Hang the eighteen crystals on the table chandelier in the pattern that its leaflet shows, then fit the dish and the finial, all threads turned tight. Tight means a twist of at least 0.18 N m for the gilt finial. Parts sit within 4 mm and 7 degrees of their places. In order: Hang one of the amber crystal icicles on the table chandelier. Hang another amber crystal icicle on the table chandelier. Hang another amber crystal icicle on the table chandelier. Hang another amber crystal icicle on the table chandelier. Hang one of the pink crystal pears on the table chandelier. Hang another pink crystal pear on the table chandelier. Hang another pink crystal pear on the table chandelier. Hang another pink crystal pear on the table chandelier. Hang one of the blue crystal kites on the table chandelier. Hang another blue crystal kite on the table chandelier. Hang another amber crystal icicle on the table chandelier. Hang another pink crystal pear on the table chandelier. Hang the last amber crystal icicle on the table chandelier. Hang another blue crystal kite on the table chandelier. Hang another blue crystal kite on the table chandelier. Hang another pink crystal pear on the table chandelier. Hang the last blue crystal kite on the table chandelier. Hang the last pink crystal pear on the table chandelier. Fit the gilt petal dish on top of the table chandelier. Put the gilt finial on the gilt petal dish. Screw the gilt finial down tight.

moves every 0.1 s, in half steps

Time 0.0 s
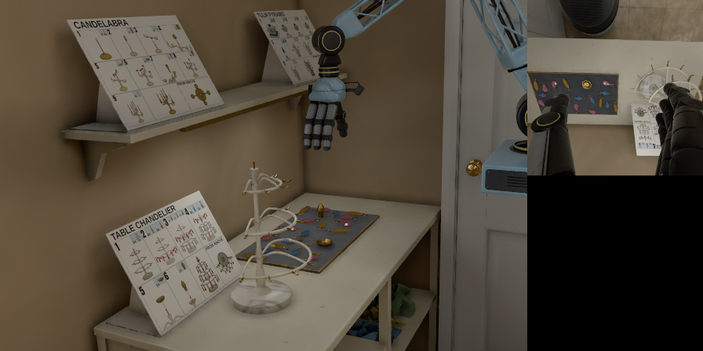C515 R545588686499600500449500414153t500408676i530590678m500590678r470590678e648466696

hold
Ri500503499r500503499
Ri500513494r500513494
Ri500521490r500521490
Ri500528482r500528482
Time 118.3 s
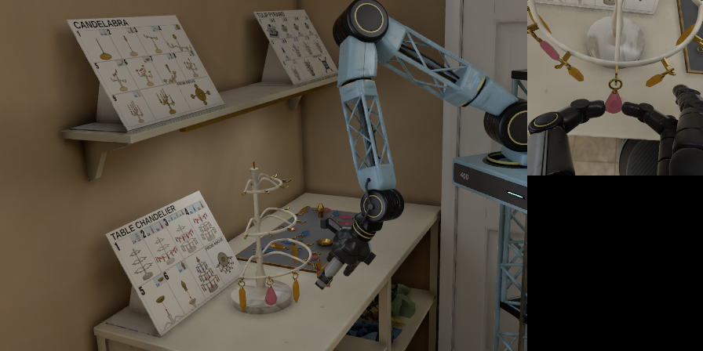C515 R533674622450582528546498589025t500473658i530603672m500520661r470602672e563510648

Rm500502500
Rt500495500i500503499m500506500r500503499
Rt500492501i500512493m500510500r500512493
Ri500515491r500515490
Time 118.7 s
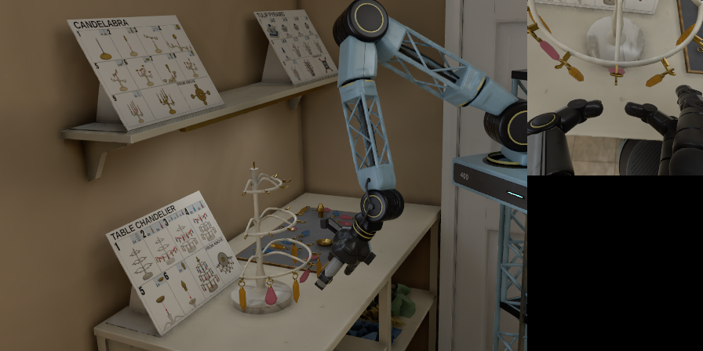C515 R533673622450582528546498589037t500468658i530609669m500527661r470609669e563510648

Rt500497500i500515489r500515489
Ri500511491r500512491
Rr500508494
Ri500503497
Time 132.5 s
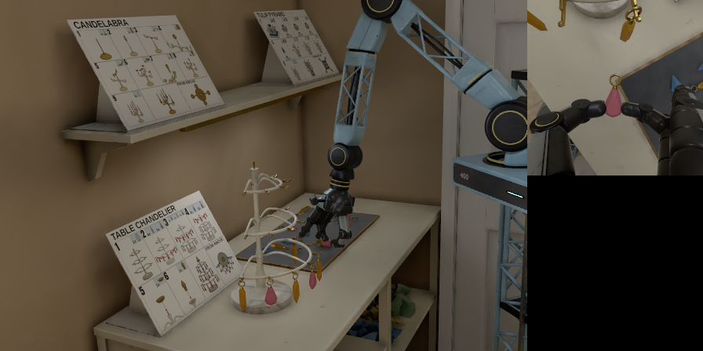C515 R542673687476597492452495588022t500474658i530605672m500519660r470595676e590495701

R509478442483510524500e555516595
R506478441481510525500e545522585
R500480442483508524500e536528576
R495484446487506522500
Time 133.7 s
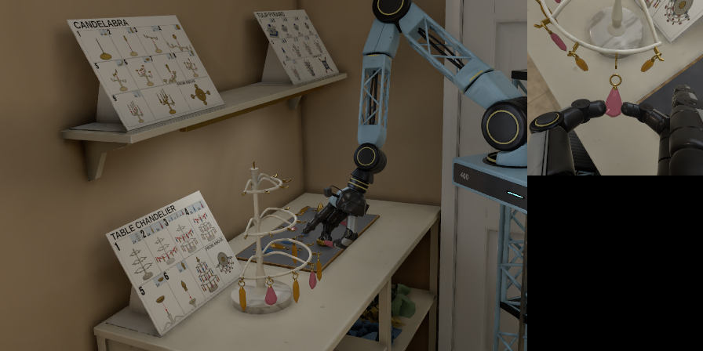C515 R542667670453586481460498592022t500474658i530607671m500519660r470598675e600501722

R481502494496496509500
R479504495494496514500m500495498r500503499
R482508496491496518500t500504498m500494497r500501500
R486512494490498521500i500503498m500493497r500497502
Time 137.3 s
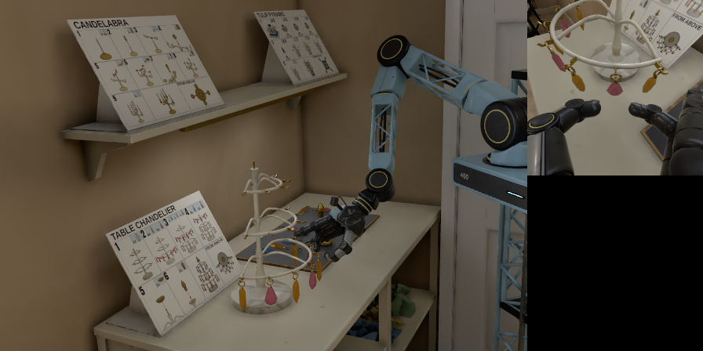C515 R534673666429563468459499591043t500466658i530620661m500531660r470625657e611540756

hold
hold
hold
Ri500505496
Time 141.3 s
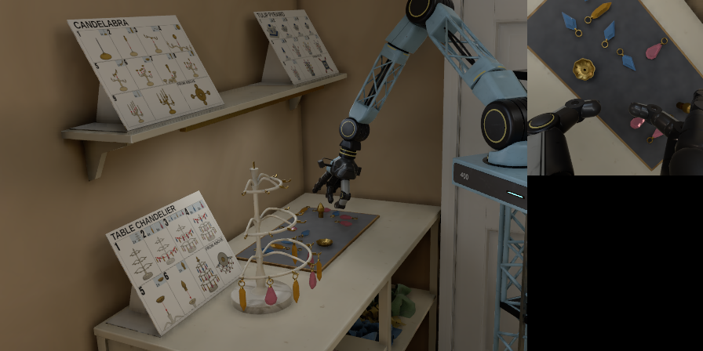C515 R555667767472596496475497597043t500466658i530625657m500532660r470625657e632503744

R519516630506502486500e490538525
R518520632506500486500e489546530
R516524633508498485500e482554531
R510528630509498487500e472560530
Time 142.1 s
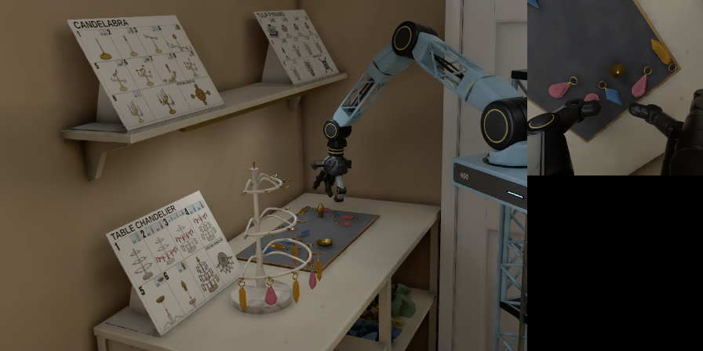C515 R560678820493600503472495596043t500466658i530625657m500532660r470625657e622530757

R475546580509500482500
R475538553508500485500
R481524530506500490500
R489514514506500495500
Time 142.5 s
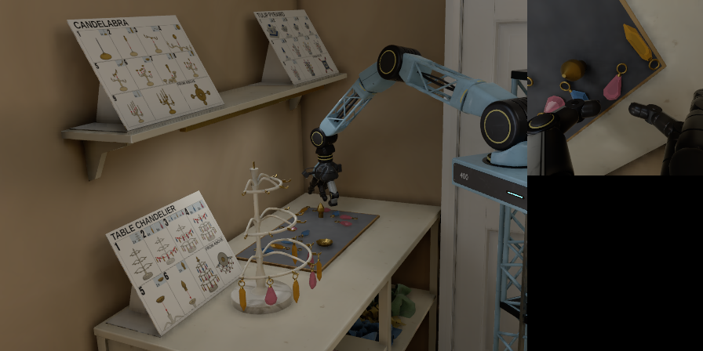C515 R556686833504600506472495596043t500466658i530625657m500532660r470625657e612546758

R494506505
hold
hold
hold
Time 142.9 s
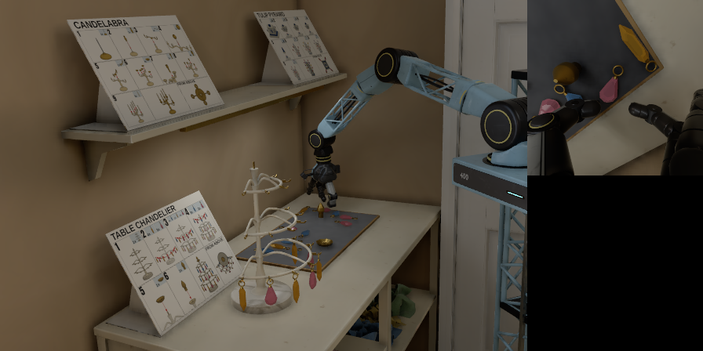C515 R555687834505600508472493596043t500466658i530625657m500532660r470625657e610547757

R495506494
R491512487500498500500
R489520483
R491522487
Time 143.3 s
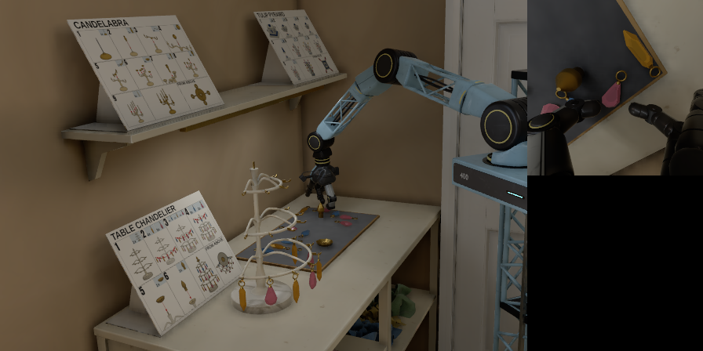C515 R554689832505600508471493595043t500466658i530625657m500532660r470625657e609548757

R495524491
R498520496
R499516498501500502500
R500510500
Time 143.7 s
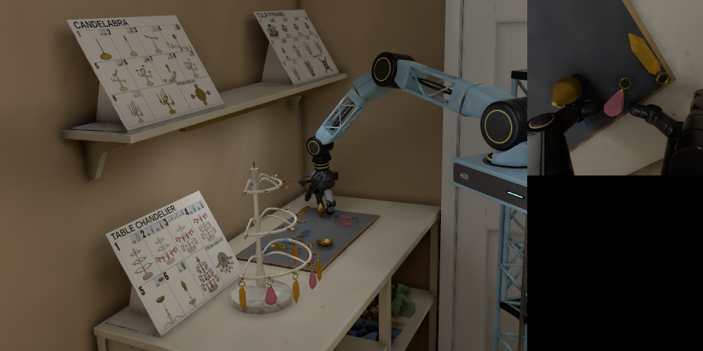C515 R553693831505600508471493595043t500466658i530625657m500532660r470625657e607550757

R500504500
hold
Rt500501500
hold
Rt500503500m500498500
Rt500506500m500495500
hold
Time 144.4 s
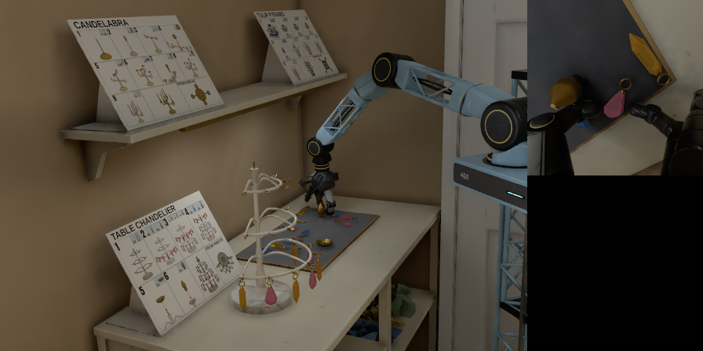C515 R553694831504600508471493595039t500468657i530625657m500530660r470625657e607551757

Rm500495500
Rt500503501m500495500
Rm500495500
Rt500502500m500495500
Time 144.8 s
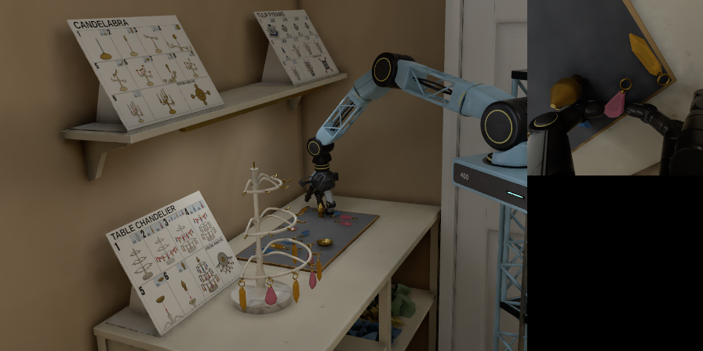C515 R553694831504600509471493595029t500472658i530625657m500524660r470625657e607551757

Rt500503500m500495500
Rt500499500m500499500
Rt500501500i500498502m500497499r500499501
Rt500502499i500495504m500496498r500497503
Rt500503499i500494505m500495498r500495504
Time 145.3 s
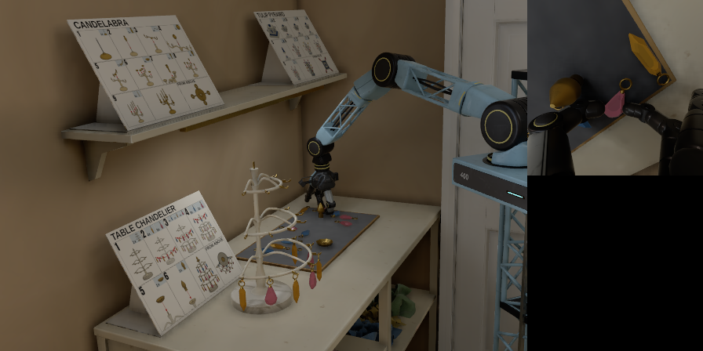C515 R553694831504600509471493595026t500472657i530622659m500522660r470623658e607551757

Ri500495504r500494505
Ri500493505m500495498
Ri500493505r500494504
Ri500493505r500495504
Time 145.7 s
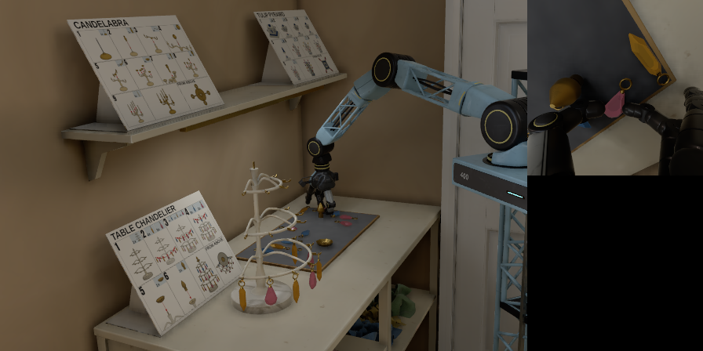C515 R553694831504600509471493595026t500473657i530614665m500521660r470616664e607551757

Rr500495504
Ri500497502r500495503
R500494500r500498501
R500484500
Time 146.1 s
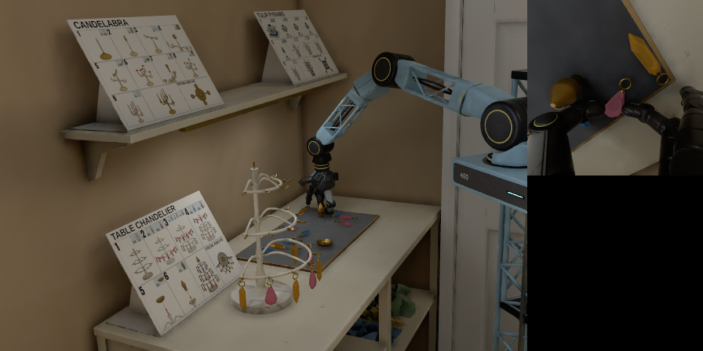C515 R553693831504600509471493595023t500473657i530611667m500520659r470611667e607550757

R502466499t500503500r500499500
R502450495500502500500t500504499m500496499
R501436484500508504500i500498502r500497502e519442493
R502432468499514507500t500505498i500495503m500494498r500496503
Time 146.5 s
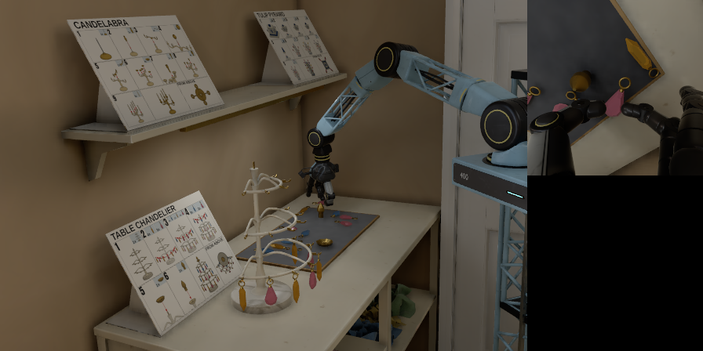C515 R553683829502600509475492596022t500474658i530610668m500519659r470610668e609542755

R502430443500524509500t500505498i500494504m500493497r500495503
R499430418503532510500t500506498m500492497r500493504
R494434395503538510500i500494503m500491496r500493504
R496442386503540510500t500507497i500494503m500490496r500493504
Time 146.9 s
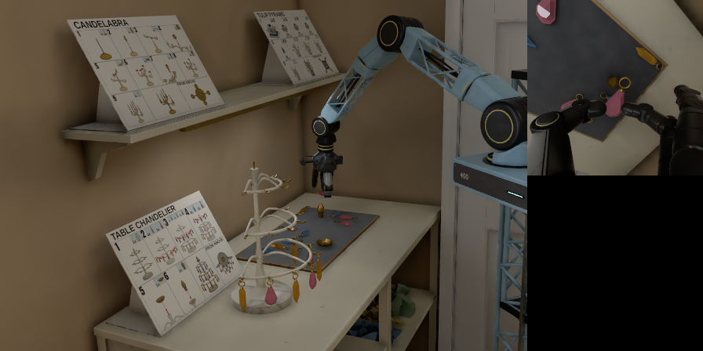C515 R552669811497599511498489599022t500475658i530603672m500519660r470602672e610521746

R496454381503540510500i500494503r500493504
R495460379505538509500i500494503e474416412
R496466377505536506500e468424406
R496470377505534506500i500496502r500497501
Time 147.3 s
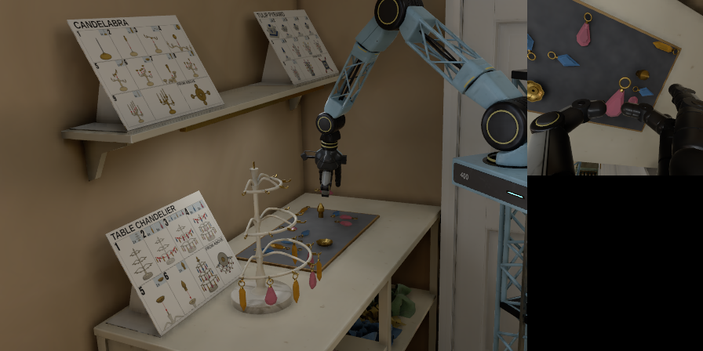C515 R551661786494598517526486595022t500475658i530597675m500519660r470597676e605502727

R495476384505530506500
R495480393505526506500e466454407
R498484403505522504500e468462411
R499486411505520504500e468470411
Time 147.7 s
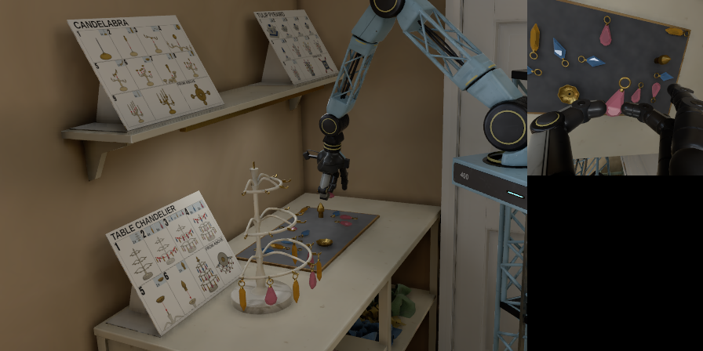C515 R551657765492597522544484588022t500475658i530595676m500519660r470595676e598492708

R499488413506518504500e467474409
R498490416506516504500e469478408
R499490422506512504500
R500492424506512504500
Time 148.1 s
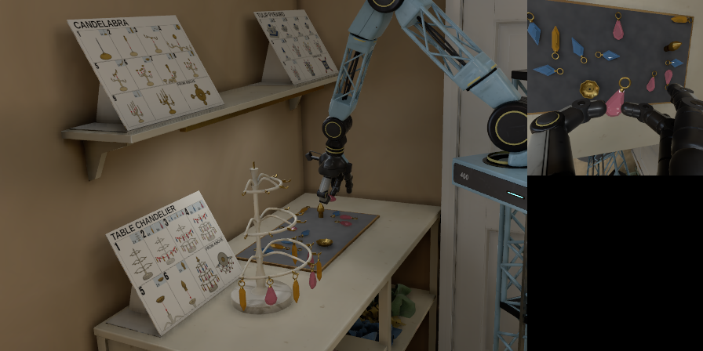C515 R550655748491596527554482583022t500475658i530595676m500519660r470595676e592487689

R499492427506512504500
R499492427505510502500
R500494428505508502500
R500494430506508504500
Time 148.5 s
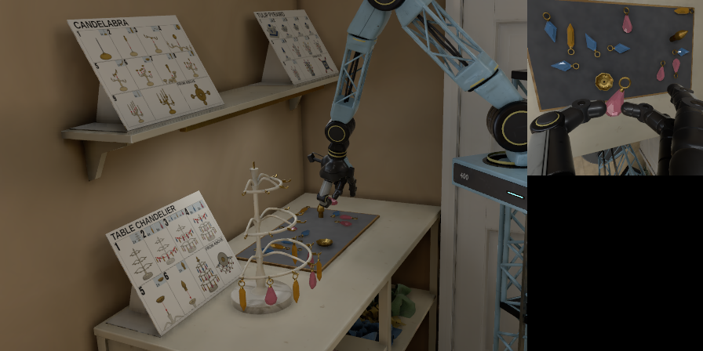C515 R550654734491595531560481578022t500475658i530595676m500519660r470595676e587485671

R500494430506508504500
R500494428506508504500
R500496430506508504500
R500496430508506503500
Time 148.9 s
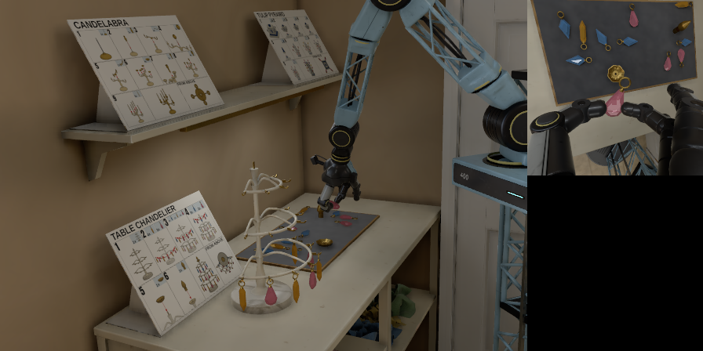C515 R550652719489593535565480573022t500475658i530595676m500519660r470595676e585485652

R499496431508504503500
R500496428506504504500
R500496430507504505500
R500496430509504504500
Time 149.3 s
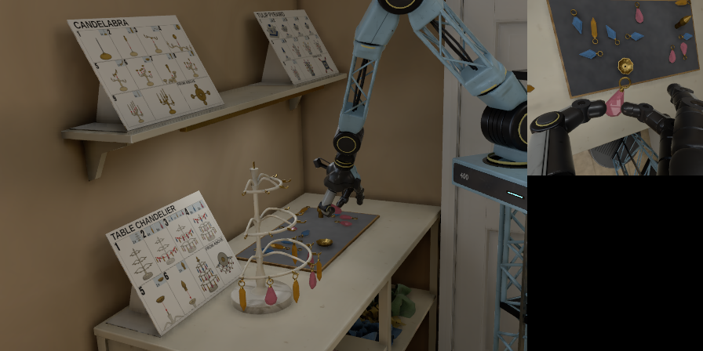C515 R550651705487591540568478570022t500475658i530595676m500519660r470595676e585487632

R498498429509502504500
R500498428508500503500
R500498430506500504500
R500496428507500505500
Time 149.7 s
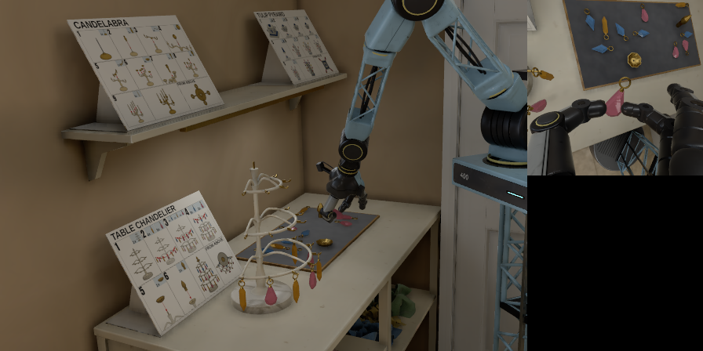C515 R549651690485588544569477569022t500475658i530595676m500519660r470595676e589490610

R499498427509500504500
R499498427509498504500
R496498426510496506500
R495496424508494507500
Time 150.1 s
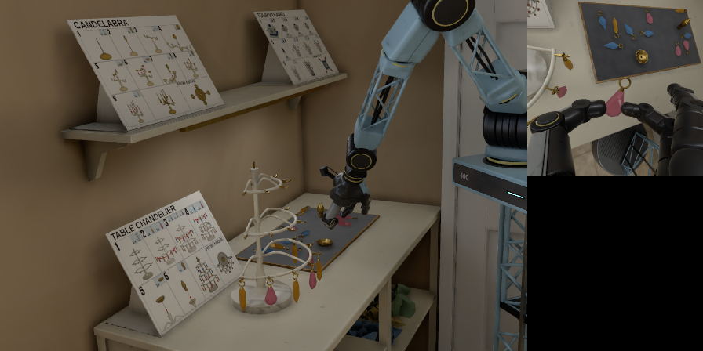C515 R548650675481585550569476569022t500475658i530595676m500519660r470595676e598496589

R496496421508494507500
R494496422508494507500
R493498420511492508500
R490496418511490508500
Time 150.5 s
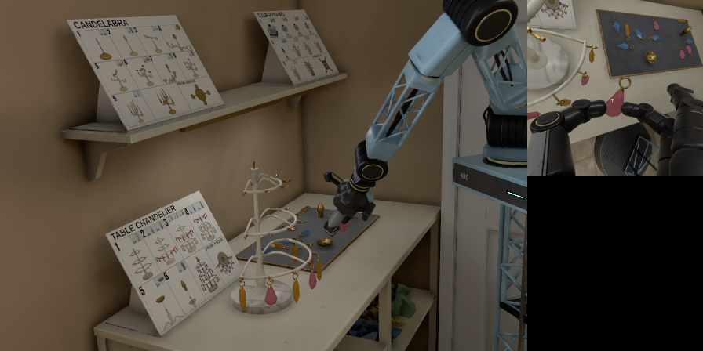C515 R547649658474580553566475571022t500475658i530595676m500519660r470595676e612503568

R488496414512488510500e587550406
R483494410510486511500e592554413
R480494407511484512500e601562415
R468490397512482514500e609572418
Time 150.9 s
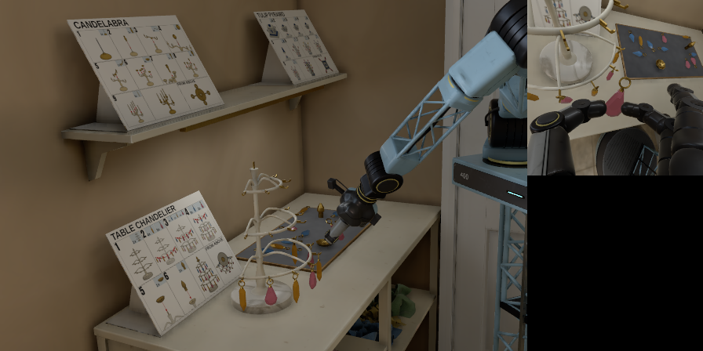C515 R543648640462574556561475575022t500475658i530595676m500519660r470595676e631514550

R456486392513478516500e610580424
R443482397514478518500e593582435
R436482409511480517500e569576449
R441484432507484514500e542558468
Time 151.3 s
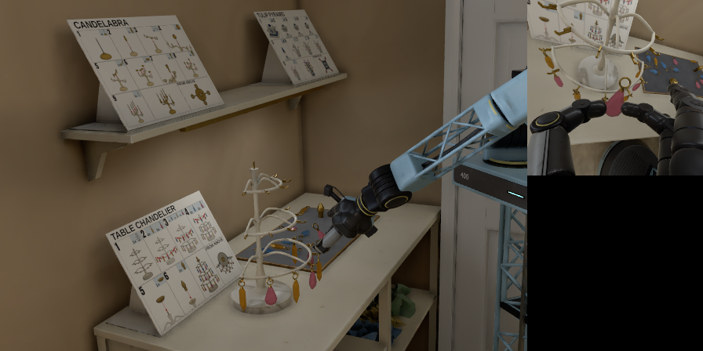C515 R531644619447564555553475581022t500475658i530595676m500519660r470595676e649529537

R451486457505490511500
R468490476
R480494488502498504500
R491496496499498503500
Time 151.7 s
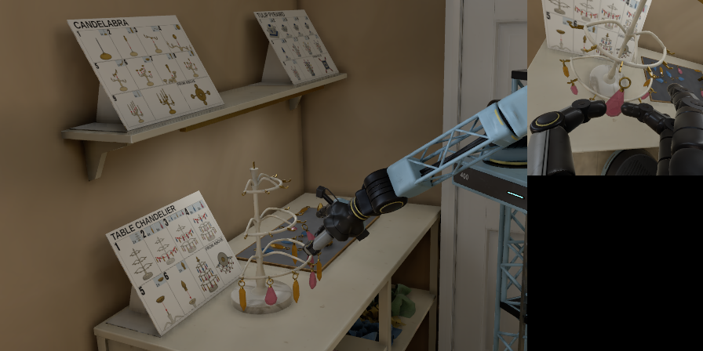C515 R525642614443561555551475582022t500475658i530595676m500519660r470595676e652536534

R498498501
hold
hold
R488504506
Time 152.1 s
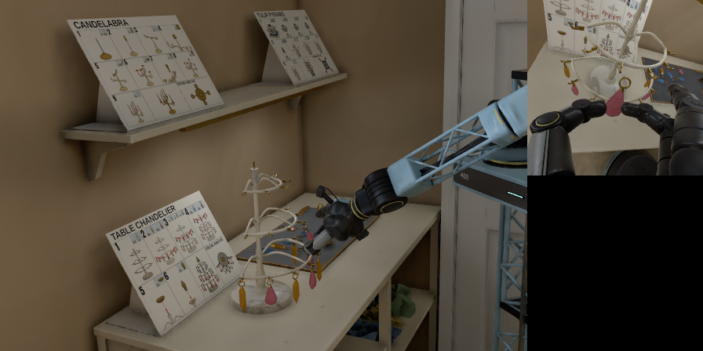C515 R525642614442561554551475583022t500475658i530595676m500519660r470595676e652535535

R476506510499500498500
R472508512498500496500
R478508509498500496500
R486506507498500496500
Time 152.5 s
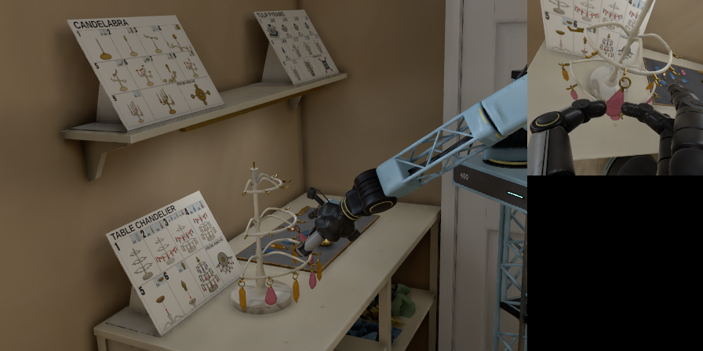C515 R520643616443563554550475583022t500475658i530595676m500519660r470595676e645535536

R489506505495500496500
R491506505
R496508505495500498500
R498510501496500497500
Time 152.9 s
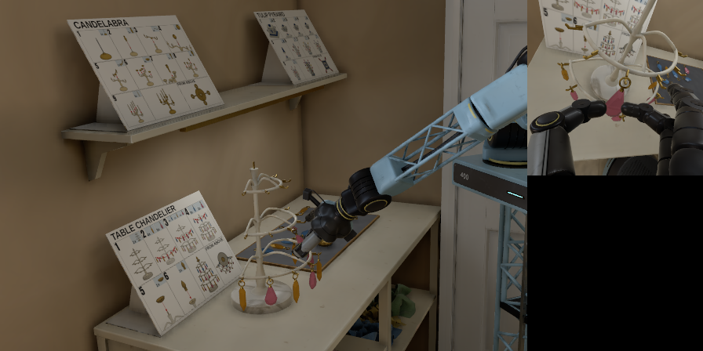C515 R518645617445565552550476583022t500475658i530595676m500519660r470595676e640532538

R496508502496502497500
R496504502496502497500
R496502502
hold
